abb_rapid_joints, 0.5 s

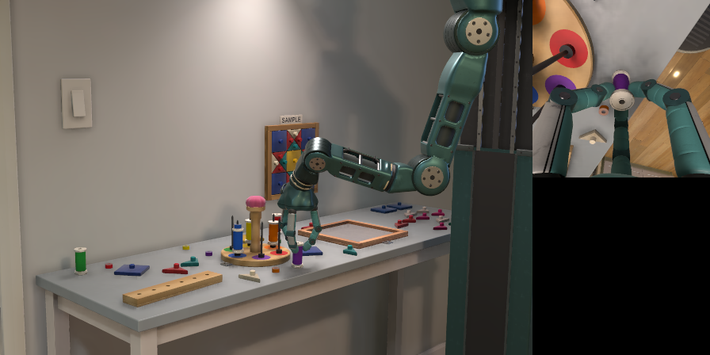R joints 43 9 99 -32 -83 -129, 327 -308 55, 0 0 -100, 12 99 0, 19, tips 0 -18 152, 16 9 152, -15 9 152. Torso joints 696. Base. Camera 1615 842 481, -71 -69 -15, -70 71 1
MoveAbsJ [42.9,9.3,98.6,-31.7,-82.9,-129.0], vmax, fine, tool0;
g_MoveTo 19.2;
Set_thumb [0.0,-17.7,151.5];
Set_index [16.2,9.4,152.1];
Set_middle [-15.0,8.7,152.5];
Set_torso [696.0];
Set_base [0.0,0.0,0.0];

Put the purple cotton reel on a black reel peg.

MoveAbsJ [43.3,11.9,105.2,-31.1,-90.3,-134.5], vmax, fine, tool0;
g_MoveTo 4.6;
Set_thumb [0.0,-10.5,148.1];
Set_index [4.9,3.7,146.4];
Set_middle [-3.1,2.3,146.2];
Set_base [0.1,0.0,0.0];
